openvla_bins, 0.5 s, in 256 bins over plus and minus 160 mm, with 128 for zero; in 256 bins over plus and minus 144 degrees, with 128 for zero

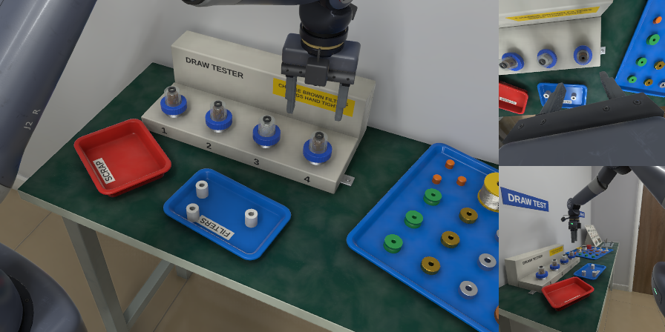R 107 -95 870, 0 70 71, 97 17 -17, 68. Base. Camera 722, 0 -70 -71

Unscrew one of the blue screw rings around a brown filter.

129 138 145 128 141 142 158 128 128 128
